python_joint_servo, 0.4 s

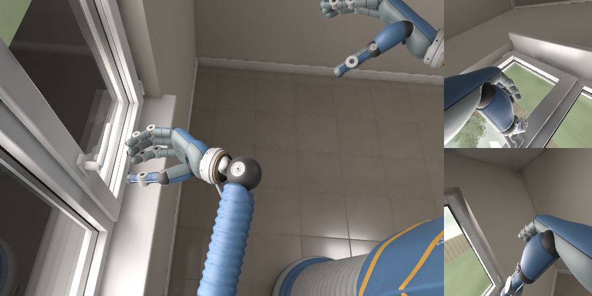R joints 146 43 50 136 33 59 -13, 672 -93 1663, 59 64 -49, 80 -53 27, 154, tips 26 -17 196, 37 167 199, 7 168 200, -22 168 194. L joints 61 50 121 112 9 84 148, 808 470 1433, 51 85 -15, -75 52 41, 61, tips 26 -31 198, 37 -118 200, 7 -118 199, -22 -120 193. Torso joints 614. Camera 393 571 2264, 33 -34 -88, -66 -75 4
right.servo_j([2.547, 0.746, 0.879, 2.367, 0.569, 1.023, -0.225])
right.gripper.move(0.154)
right.move_thumb(0.026, -0.017, 0.196)
right.move_index(0.037, 0.167, 0.199)
right.move_middle(0.007, 0.168, 0.200)
right.move_ring(-0.022, 0.168, 0.194)
left.servo_j([1.067, 0.878, 2.108, 1.947, 0.160, 1.460, 2.591])
left.gripper.move(0.061)
left.move_thumb(0.026, -0.031, 0.198)
left.move_index(0.037, -0.118, 0.200)
left.move_middle(0.007, -0.118, 0.199)
left.move_ring(-0.022, -0.120, 0.193)
torso.move(0.614)

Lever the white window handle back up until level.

right.servo_j([2.545, 0.745, 0.879, 2.365, 0.568, 1.024, -0.225])
left.servo_j([1.063, 0.822, 2.065, 2.093, 0.122, 1.694, 2.571])
left.move_thumb(0.027, -0.031, 0.198)
